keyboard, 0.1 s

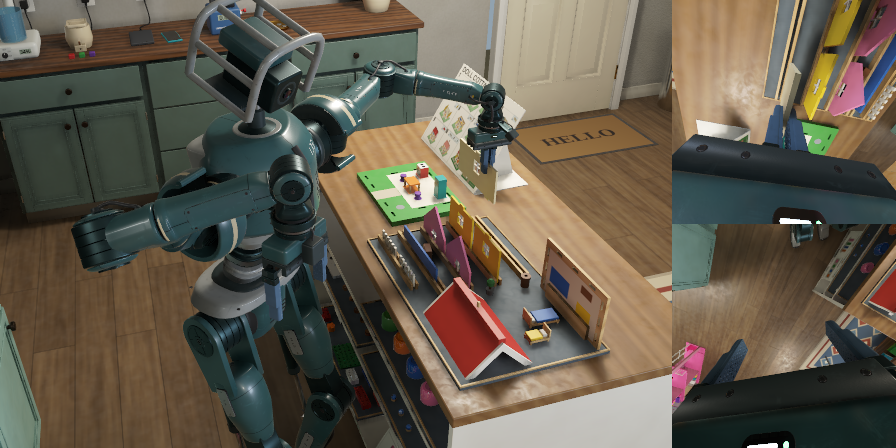R -79 753 976, 0 100 0, 56 0 83, 110. L 390 998 1830, 1 100 -1, -95 0 -30, 5. Base. Camera 1213, -1 54 84, 100 2 0

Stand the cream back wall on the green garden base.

L> a8 r3 w22 x5
